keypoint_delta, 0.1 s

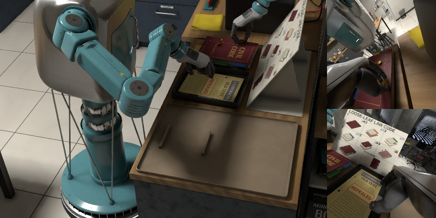R 76 1041 1470, 12 94 31, 93 0 -36, 37, tips 15 11 124, 15 82 126, 6 43 74. L 257 1096 1775, 0 100 1, 97 0 24, 14, tips 15 -33 124, 24 -62 125, 6 -61 125. Base. Camera 1143, -3 63 78, 100 5 0

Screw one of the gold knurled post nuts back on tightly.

R500500500504499499495499502t500500500i500501500m500500500 L499500502488500511510500488t501499500i500500500m500500500 B500500500
